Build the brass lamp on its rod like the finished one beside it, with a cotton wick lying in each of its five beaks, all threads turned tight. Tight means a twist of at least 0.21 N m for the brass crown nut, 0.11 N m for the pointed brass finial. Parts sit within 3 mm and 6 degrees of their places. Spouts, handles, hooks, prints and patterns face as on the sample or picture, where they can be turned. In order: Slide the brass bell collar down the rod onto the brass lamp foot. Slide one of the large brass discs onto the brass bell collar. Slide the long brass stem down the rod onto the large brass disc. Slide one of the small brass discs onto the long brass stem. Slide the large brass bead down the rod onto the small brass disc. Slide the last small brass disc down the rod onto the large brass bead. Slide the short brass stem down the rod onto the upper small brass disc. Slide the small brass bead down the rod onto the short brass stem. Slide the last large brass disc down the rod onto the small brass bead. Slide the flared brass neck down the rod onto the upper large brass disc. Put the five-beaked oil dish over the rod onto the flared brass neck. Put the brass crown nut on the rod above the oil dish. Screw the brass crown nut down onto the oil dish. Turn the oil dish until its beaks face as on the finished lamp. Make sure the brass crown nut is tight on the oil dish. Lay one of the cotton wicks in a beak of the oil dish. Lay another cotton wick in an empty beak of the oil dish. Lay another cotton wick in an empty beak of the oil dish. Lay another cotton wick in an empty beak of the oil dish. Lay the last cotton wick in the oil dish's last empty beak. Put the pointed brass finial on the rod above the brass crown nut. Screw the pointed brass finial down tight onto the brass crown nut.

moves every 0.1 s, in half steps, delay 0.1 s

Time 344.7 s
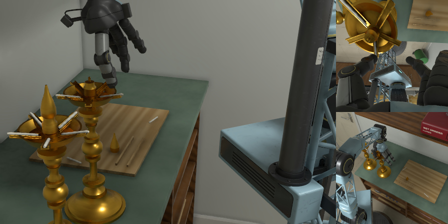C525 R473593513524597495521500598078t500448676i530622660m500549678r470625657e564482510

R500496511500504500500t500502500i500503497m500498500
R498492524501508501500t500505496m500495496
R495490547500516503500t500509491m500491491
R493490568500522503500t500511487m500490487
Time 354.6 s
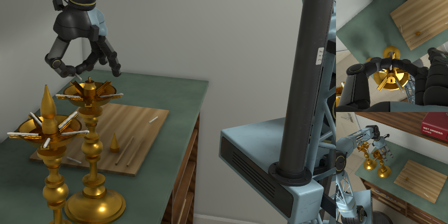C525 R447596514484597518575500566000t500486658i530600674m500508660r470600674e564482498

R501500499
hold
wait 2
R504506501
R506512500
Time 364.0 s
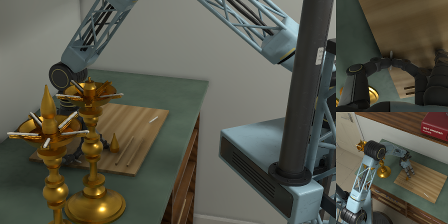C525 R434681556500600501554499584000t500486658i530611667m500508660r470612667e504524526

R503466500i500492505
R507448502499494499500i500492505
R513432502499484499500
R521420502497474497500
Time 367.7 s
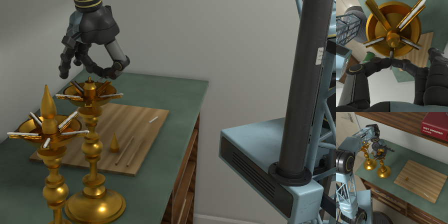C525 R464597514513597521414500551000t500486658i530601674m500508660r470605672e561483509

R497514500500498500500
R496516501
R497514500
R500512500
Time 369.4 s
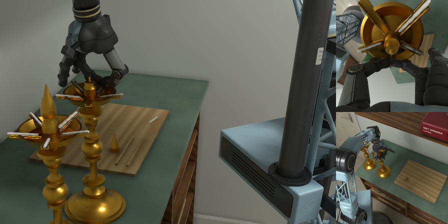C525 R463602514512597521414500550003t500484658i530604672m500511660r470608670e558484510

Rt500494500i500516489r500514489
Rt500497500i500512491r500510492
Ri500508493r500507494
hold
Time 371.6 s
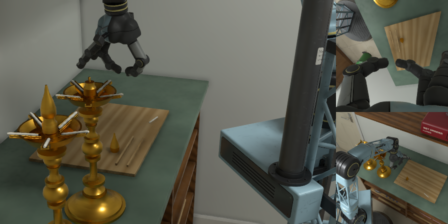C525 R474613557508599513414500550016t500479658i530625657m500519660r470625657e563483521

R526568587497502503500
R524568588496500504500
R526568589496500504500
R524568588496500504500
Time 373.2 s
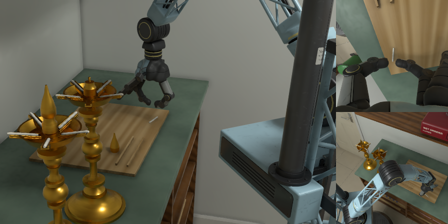C525 R492668626501600500414500551016t500479658i530625657m500519660r470625657e546511573

R505514517
hold
R501500504
hold
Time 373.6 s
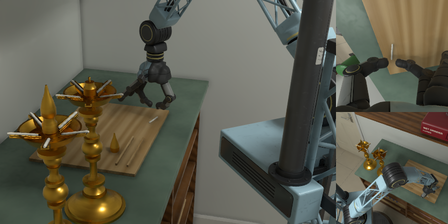C525 R493670629500600500414500551016t500479658i530625657m500519660r470625657e546513575

hold
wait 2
R499508499
R499518499
R497530497
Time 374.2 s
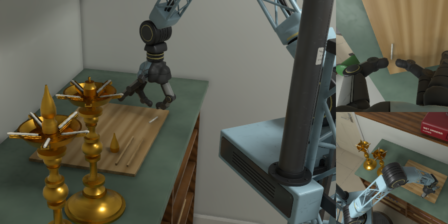C525 R493670629500600500414500551016t500479658i530625657m500519660r470625657e546513575

R497538497
R499542499
R500538500
R501526499
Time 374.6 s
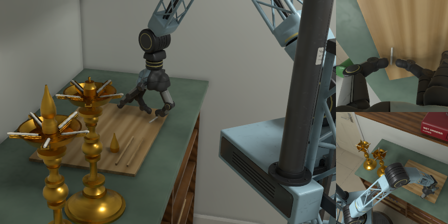C525 R492679628500600500414500551016t500479658i530625657m500519660r470625657e542518579

R501514499
R500508500
R500508500
hold
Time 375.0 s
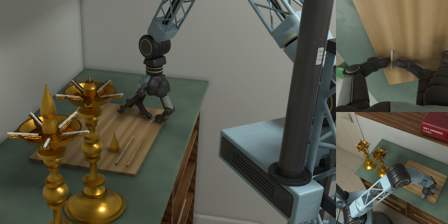C525 R493682628500600500414500551016t500479658i530625657m500519660r470625657e541520580

hold
hold
Rt500503500m500496500
Rt500505500m500495500
Rm500495500
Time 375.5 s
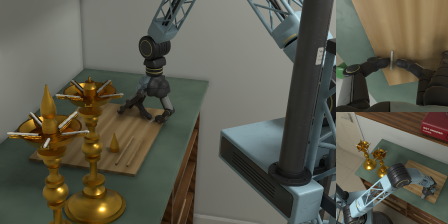C525 R493682628500600500414500551013t500481658i530625657m500517660r470625657e541520580

Rt500504500m500495500
Rt500504500m500495500
Rt500504500m500495500
Rt500504500m500495500
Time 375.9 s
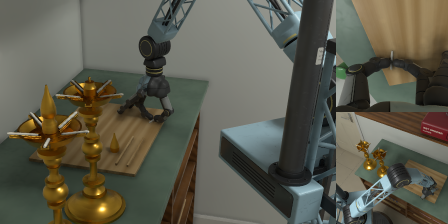C525 R493682628500600500414500551004t500485658i530625657m500512660r470625657e541520580

Rt500504500
Rt500500499m500498499
Rt500501498i500496504m500495497r500496504
Rt500502497i500493506m500494496r500493506
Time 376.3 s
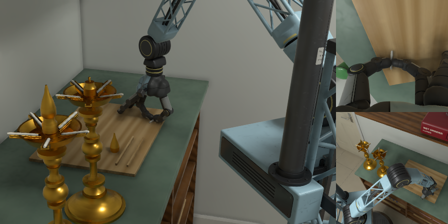C525 R493682628500600500414500551000t500487658i530625657m500509661r470624657e541520580

Rt500503498i500493506r500493506
Ri500492506r500492506
R500498500i500492506r500492506
R500494500500502500500i500492506r500492506
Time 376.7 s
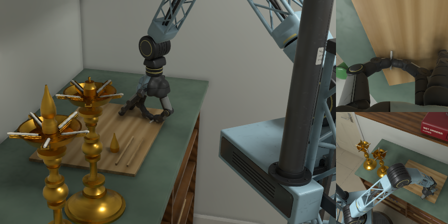C525 R492682628500600500414500551000t500487658i530618663m500508660r470617663e541520580

R501484499i500492505r500492505
R501470499i500492505r500492505
R497456491500498500500i500492505r500493504
R492444474497496500500i500492505r500492504
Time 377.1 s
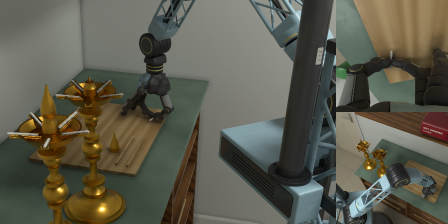C525 R493679628500600500415500552000t500487658i530609669m500508660r470609669e542517578

R488436450497494500500
R483432430496490501500
R479432415496488501500
R477432411494488500500
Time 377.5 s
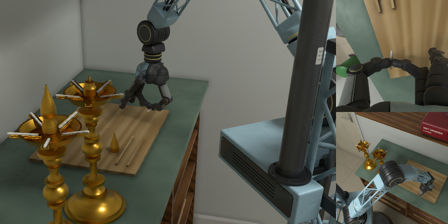C525 R490664616499600498412500547000t500487658i530601673m500508660r470601673e548506567

R477432411494488500500
R477432411494488500500
R479432412494488500500
R476432412493490501500
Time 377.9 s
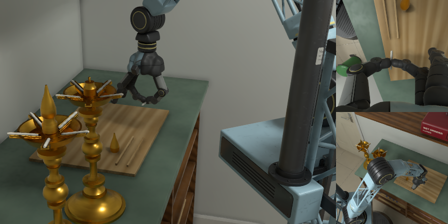C525 R485650597499600496408501539000t500487658i530601674m500508660r470601673e554496554

R477432411493490501500
R477432411494488500500
R476432412494488500500
R477432413493488501500
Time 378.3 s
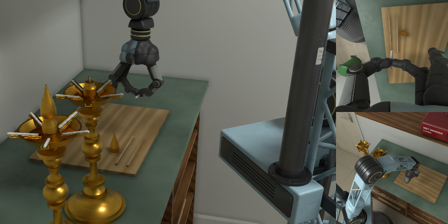C525 R480635578499600492405501531000t500487658i530601674m500508660r470601673e560489543

R477432413493488501500
R479432412494488500500
R477432411494488500500
R476432412494488503500
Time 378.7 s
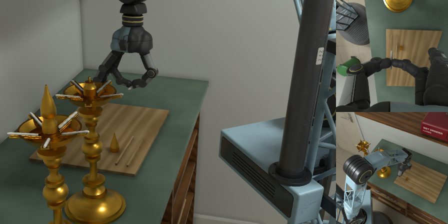C525 R476621559499599489403501522000t500487658i530601674m500508660r470601673e566485533

R477432413494488503500
R477432413494488500500
R476432412494490500500
R477432411493490501500
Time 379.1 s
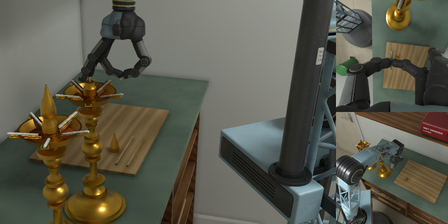C525 R471606541499599486401501514000t500487658i530601674m500508660r470601673e571482524

R479432412493488501500
R479434412493488501500
R476440409494488500500
R475450402494488500500
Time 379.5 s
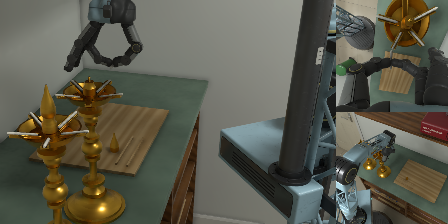C525 R467592521499598482400500505000t500487658i530601674m500508660r470601673e574480519

R473468401494488500500
R473488401494488500500
R477510408494488500500
R480526425494490500500
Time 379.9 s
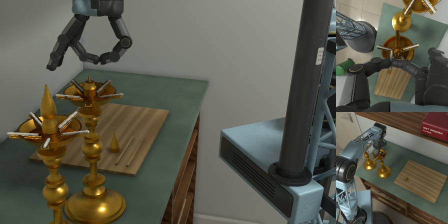C525 R461586500501598479400501496000t500487658i530601674m500508660r470601673e569481518

R487536446496492501500
R492540469496494501500
R497534483
R497522491499498501500
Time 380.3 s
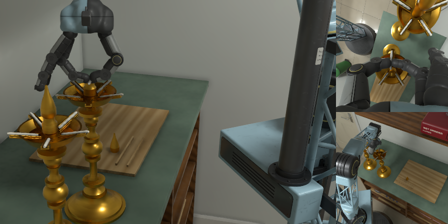C525 R459593490503597477400501491000t500487658i530601674m500508660r470601673e564483519

R499512496
hold
R501502501
hold
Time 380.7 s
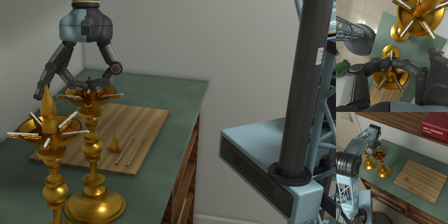C525 R458596489502597476401500490000t500487658i530601674m500508660r470601673e562483519

hold
hold
R499506501
R499512504500502500500
R499516504
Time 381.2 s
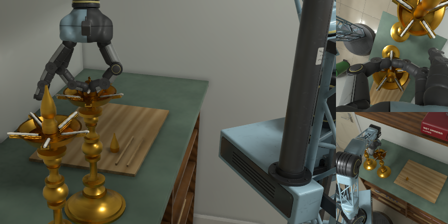C525 R458597489502597476400500490000t500487658i530601674m500508660r470601673e562484520

R500516506
R500514503499502501500
R499512501
R500508500
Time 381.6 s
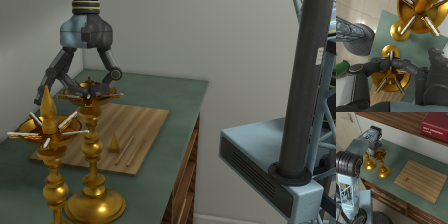C525 R458600490502597476400500491000t500487658i530601674m500508660r470601673e561484520

R500508500
R501508501
R501506501
hold
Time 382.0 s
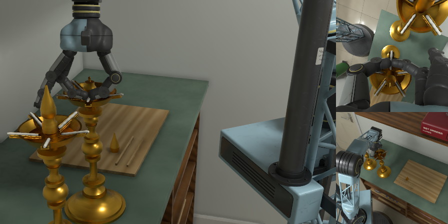C525 R458602490502597476400499492000t500487658i530601674m500508660r470601673e560484521

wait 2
Rt500502499m500497499
Rt500501500m500499500
Rt500499500m500501500
hold
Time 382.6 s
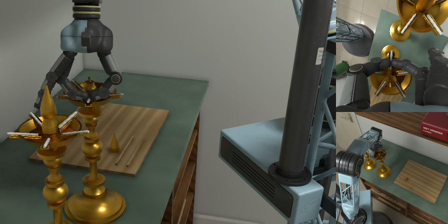C525 R458602490501597476400499492000t500487658i530601674m500509660r470601673e560484521

Rt500498500i500502499m500502500r500502499
Rt500495500i500512492m500506500r500512493
Rt500492500i500516490m500509500r500518489
Rt500494500i500516489r500517488
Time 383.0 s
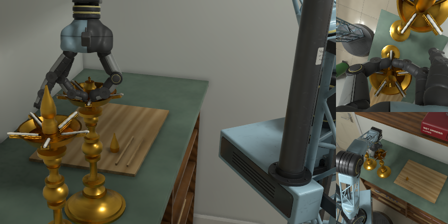C525 R458602490501597476400499492005t500484658i530607670m500512660r470607669e560484521

Rt500497500i500512490r500512491
Rr500507494
Ri500506494r500505496
Ri500507494
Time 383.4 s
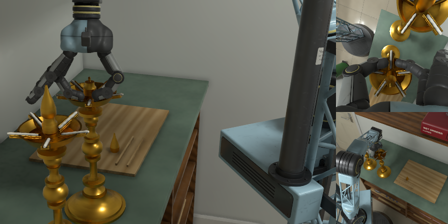C525 R458602490501597476400499492015t500479658i530618663m500518660r470622659e560484521

hold
hold
R500488500t500497500m500503500
R500476500t500493500i500502498m500507500
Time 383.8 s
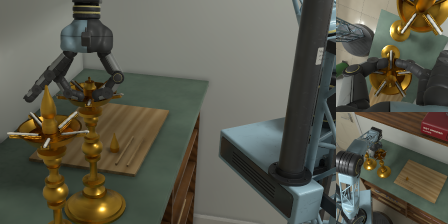C525 R458602490501597476400499492016t500479658i530623659m500518660r470625657e560484521

R501458507500498500500t500490501m500510500
R501448516501496499500t500489500m500511500
R499448540503490500500i500503497
R499460565503484500500i500503497
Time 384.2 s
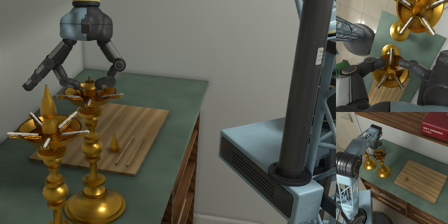C525 R458593492502597477401500489036t500470658i530622659m500529660r470625657e564483520

R500474592506478500500
R501486608506476500500
R507500610506474500500
R513512611507472502500
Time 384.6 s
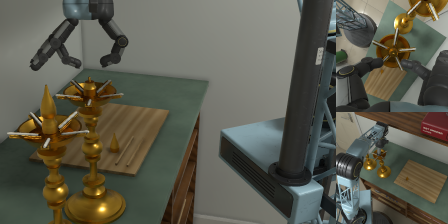C525 R458588512505598480404499474042t500466658i530622659m500532660r470625657e564483525

R515524608507474502500
R518532605507474502500
R517542603508472503500
R516552599508472503500e490508524
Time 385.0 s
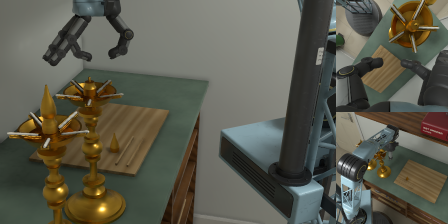C525 R461594535507599485411499454042t500466658i530622659m500532660r470625657e564485531

R516564588507472504500
R512576578507472504500
R509588567507472504500
R505598554507472504500
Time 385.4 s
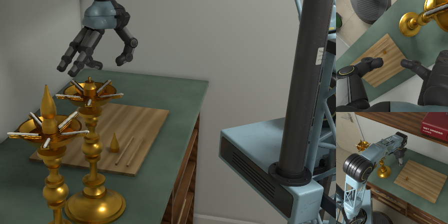C525 R464606552506599490421499439042t500466658i530622659m500532660r470625657e561487536

R501604544507474504500
R501604538506474506500
R501606535506474506500
R501606533507474507500
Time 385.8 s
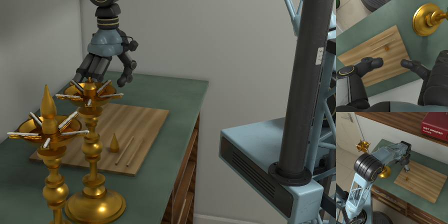C525 R464630563505600495437499423042t500466658i530622659m500532660r470625657e551495548

R500600528506476506500
R498590524504478507500
R498576518503482506500
R498560513503486506500
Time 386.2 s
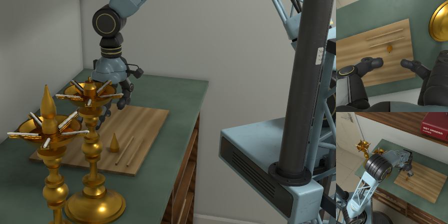C525 R464651569502600499451500413042t500466658i530622659m500532660r470625657e544502556

R498538507503490503500
R500522503
R501508501501498501500
R501504501
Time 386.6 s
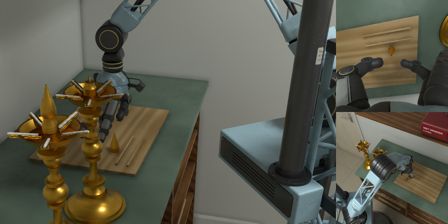C525 R463659571500600500457500410042t500466658i530622659m500532660r470625657e541505558

hold
hold
hold
hold
R500510500
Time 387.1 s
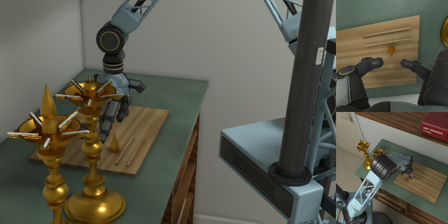C525 R463659571500600500457500410042t500466658i530622659m500532660r470625657e541505558

R500522500
R500538500
R500550500
R500554500
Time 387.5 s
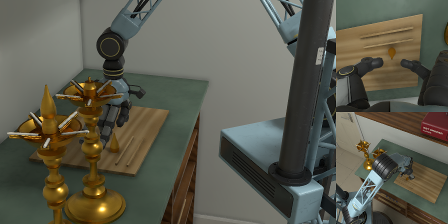C525 R463666571500600500457500410042t500466658i530622659m500532660r470625657e537509560

R500554500
R500550500
R500546500
R500534500
